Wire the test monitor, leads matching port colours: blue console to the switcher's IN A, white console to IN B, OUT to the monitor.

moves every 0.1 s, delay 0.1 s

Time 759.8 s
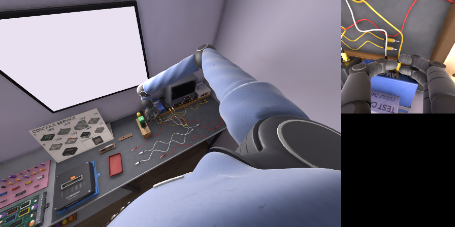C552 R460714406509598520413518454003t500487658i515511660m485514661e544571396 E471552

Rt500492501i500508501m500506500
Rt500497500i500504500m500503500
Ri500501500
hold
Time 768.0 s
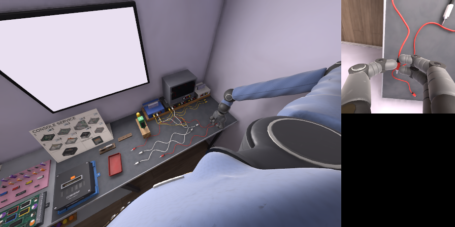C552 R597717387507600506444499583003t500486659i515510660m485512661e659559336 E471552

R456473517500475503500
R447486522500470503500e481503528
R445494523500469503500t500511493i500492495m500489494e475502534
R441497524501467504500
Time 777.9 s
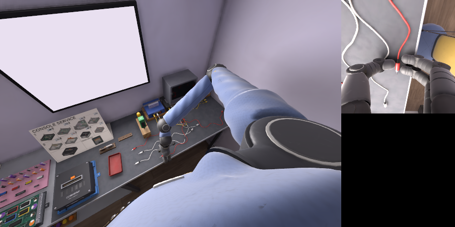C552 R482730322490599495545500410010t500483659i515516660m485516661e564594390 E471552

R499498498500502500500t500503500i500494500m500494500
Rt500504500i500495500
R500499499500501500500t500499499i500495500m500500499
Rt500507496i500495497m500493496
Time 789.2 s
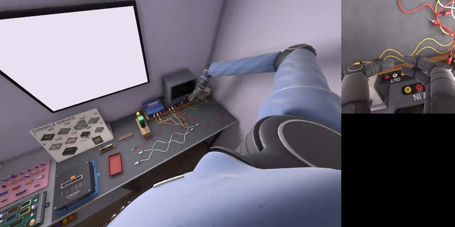C552 R559703443491599509402493481017t500479659i515519660m485519660e632561366 E471552

R556499536501506497500e497501502
R554502534501506497500e493503505
R552508533501506497500e488507508
R539520524501505497500
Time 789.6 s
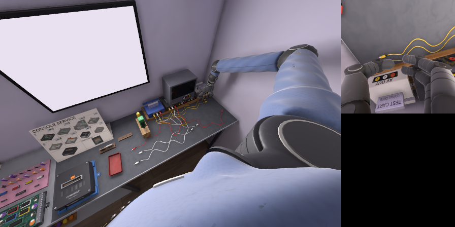C552 R584703459495599509401496490017t500479659i515519660m485519660e632561366 E471552

R523528515501504497500
R510528506501503497500
R501521500502502498500
R499511497
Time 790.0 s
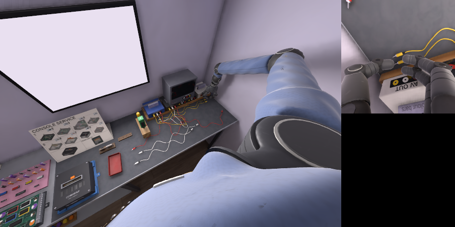C552 R596714467499600509400499496017t500479659i515519660m485519660e626567370 E471552

hold
hold
hold
hold
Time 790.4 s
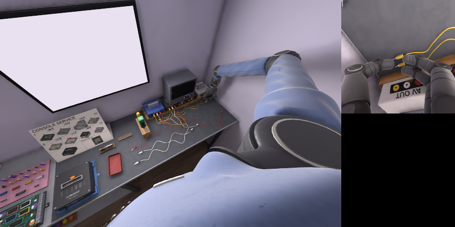C552 R596717467500599511400500497017t500479659i515519660m485519660e625568370 E471552

hold
R499498499
hold
hold
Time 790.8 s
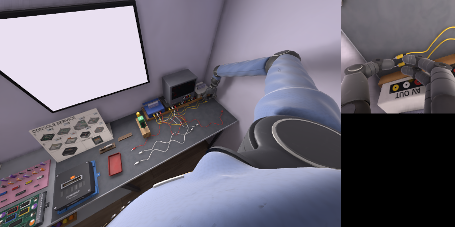C552 R596718467500599511400500497017t500479659i515519660m485519660e625568370 E471552

Rm500492502
hold
Rm500492502
Rm500491502
R499498498m500493502
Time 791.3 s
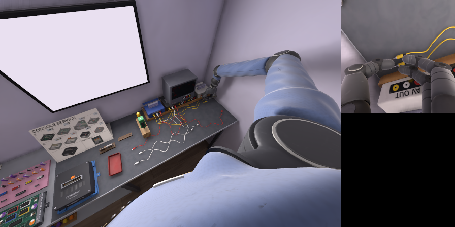C552 R596718467500599511400500497013t500479659i515519660m485511662e625568370 E471552

Rm500496503
Rm500500504
Rm500502505
Rm500504505
Rm500504505
Rm500505505
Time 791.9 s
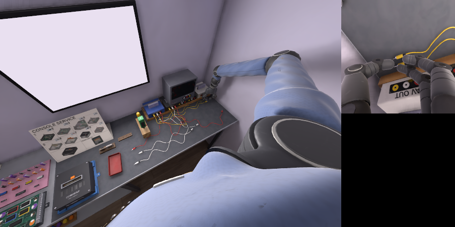C552 R596718467500599511400500497012t500480659i515519660m485509670e625568370 E471552

Rm500505505
Rm500505504
Rm500505504
hold
R500497498
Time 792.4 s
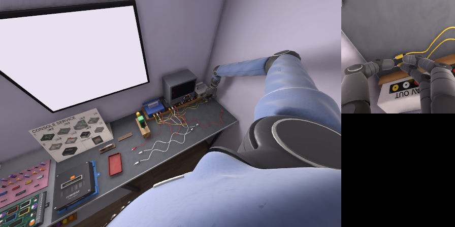C552 R596718467500599511400500497016t500480659i515519660m485517677e625568370 E471552

hold
hold
hold
R500503501500501500500
R501508502
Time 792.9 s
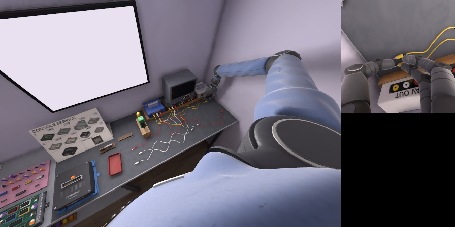C552 R596717466500599511400500497017t500479659i515519660m485518678e626568370 E471552

R500512503
R501514503
R501513500500500500500
R500510498500501500500
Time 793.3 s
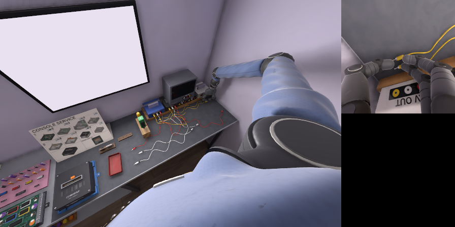C552 R597723468500599510400500498017t500479659i515519660m485518678e622572372 E471552

R501504493500507500500
R503500487501514500500e503503498
R505499481501521500500m500502501
R504498478500524500500m500503501
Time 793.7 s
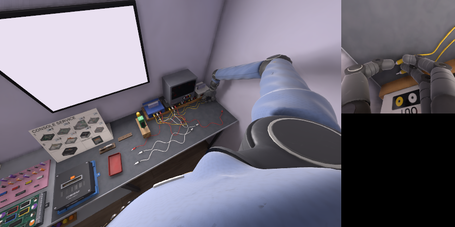C552 R597726466501599510400500508016t500479659i515519660m485518678e623573371 E471552

R504498480500522499500m500503502
R502498485500518500500m500503501
R502491491499513500500m500501501
R501484496499510500500m500499500
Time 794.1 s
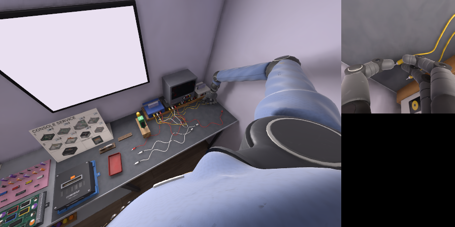C552 R599726459504599510408499540018t500479659i515519660m485520679e628573367 E471552

R498487499500514500500
R497494500500521500500m500498499
R497498500500527500500e486507510
R497498500500530499500
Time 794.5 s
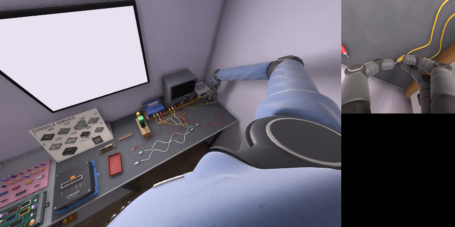C552 R599722458506599509420499560017t500479659i515519660m485520679e629573367 E471552

R497497501500531499500
R497498500500532500500
R497498499500532500500
R497498500500531500500
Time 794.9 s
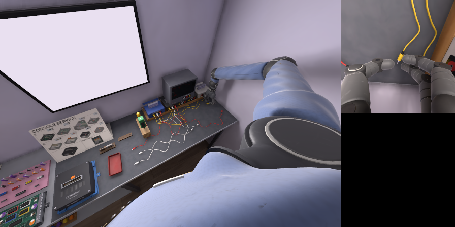C552 R598722458509599505456500590017t500479659i515519660m485519678e626575369 E471552

R497498500500527500500
R498498500500523499500
R498498500500517499500
R499498499500511500500
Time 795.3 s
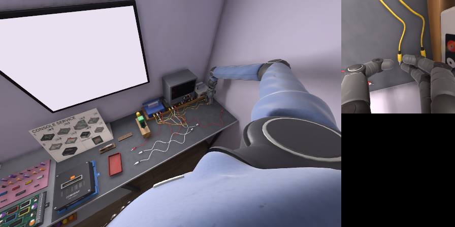C552 R597722459510599500497500600017t500479659i515519660m485519678e622579370 E471552

R500498498500506500500
hold
hold
hold
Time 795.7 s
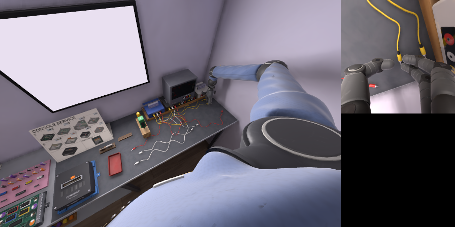C552 R597722459510599499508500600017t500479659i515519660m485519678e621580371 E471552

R498500499500496500500m500519487
R497503499500491500500m500516482e491502506
R496506500500488500500
R496507500500487500500m500500492
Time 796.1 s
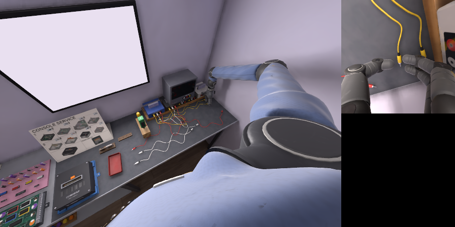C552 R596724459510599500499500600023t500479659i515519660m485531664e620579371 E471552

R497506499500487500500m500492498
R497505499501490500500m500487499
R498505499501495500500t500499500m500496500
R499506498t500504498i500496499m500500499
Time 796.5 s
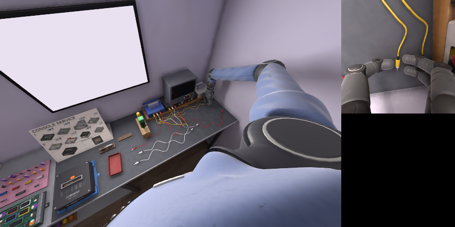C552 R595727460510599502483500598019t500479659i515519660m485524660e619580372 E471552

R499505499t500501500i500499500m500497500
R500504499t500501499i500498499m500496499
R500503499t500505497i500495497m500491497
R500502498t500498500i500501500m500499500
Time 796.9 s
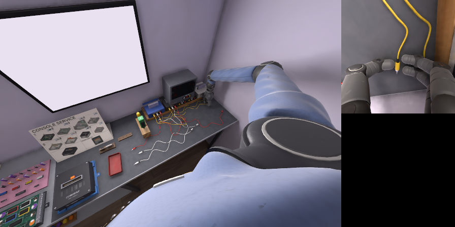C552 R595730460510599502482500598016t500481658i515517659m485521660e618582372 E471552

Rt500502500i500499500m500498500
Rt500497502i500504502m500500502
Ri500504502
Rt500498501i500504502
Rt500504501i500498502m500496500
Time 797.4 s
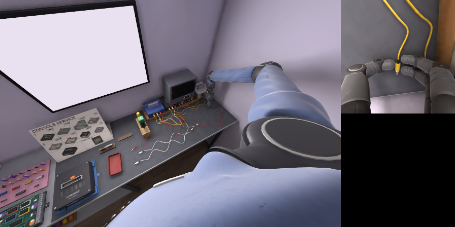C552 R595731460510599502482500598014t500481658i515517659m485519660e618582372 E471552

R500497499500499500500i500497501m500495500
R500495499t500505500i500496501m500495500
R500496498500499500500t500504500i500495500m500495500
R500497499500498500500t500504500i500495500m500495500
